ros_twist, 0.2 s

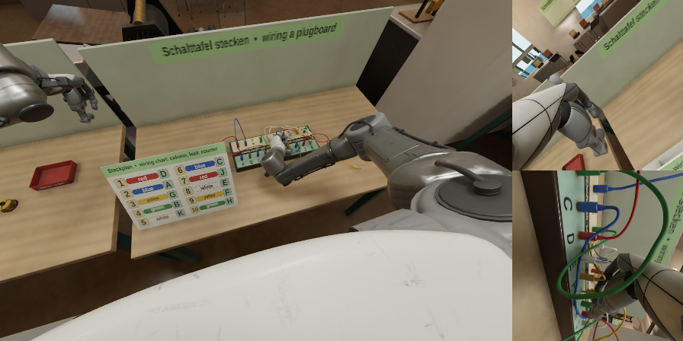R 629 -335 873, 17 -82 -54, 98 16 6, 0, tips 18 39 122, 19 62 124, 7 48 68, -11 46 60. L 673 316 1210, 0 5 -100, -100 9 0, 12, tips 16 -30 122, 18 -71 124, 7 -47 80, -11 -43 71. Base. Head -17 59. Camera 122 -18 1609, 49 -15 -86, -28 -96 0

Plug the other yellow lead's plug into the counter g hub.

right_twist: {linear: {x: 0.026, y: -0.027, z: 0.001}, angular: {x: 0.00, y: 0.00, z: 0.00}}
right_gripper: {position: 0.000}
right_thumb: {thumb_x: 0.000, thumb_y: 0.000, thumb_z: 0.000}
right_index: {index_x: 0.000, index_y: 0.000, index_z: 0.000}
right_middle: {middle_x: 0.000, middle_y: 0.000, middle_z: 0.000}
right_ring: {ring_x: 0.000, ring_y: 0.000, ring_z: 0.000}
left_twist: {linear: {x: 0.000, y: 0.000, z: 0.000}, angular: {x: 0.00, y: 0.00, z: 0.00}}
left_gripper: {position: 0.012}
left_thumb: {thumb_x: 0.000, thumb_y: 0.000, thumb_z: 0.000}
left_index: {index_x: 0.000, index_y: 0.000, index_z: 0.000}
left_middle: {middle_x: 0.000, middle_y: 0.000, middle_z: 0.000}
left_ring: {ring_x: 0.000, ring_y: 0.000, ring_z: 0.000}
cmd_vel: {linear: {x: 0.000, y: 0.000}, angular: {z: 0.00}}
head: {pan: 0.00, tilt: 0.00}
